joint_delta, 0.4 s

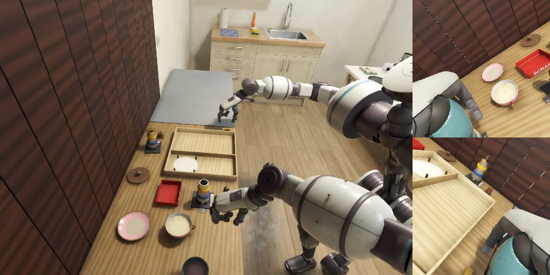R joints -30 53 61 112 73 -57 -1, 405 -729 77, 1 0 -100, 98 -18 1, 41, tips 22 16 153, 21 100 155, 9 54 93. L joints 140 35 -117 116 63 -54 74, 707 9 201, 1 0 -100, -94 34 0, 27, tips 21 -25 153, 22 -91 155, 9 -54 92. Torso joints 427. Camera 936 414 900, -26 -75 -61, -95 30 4

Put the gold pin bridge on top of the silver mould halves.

R502499490495499508492501t500500500i500500500m500500500 L500500500500500500500499t500500500i500500500m500499500
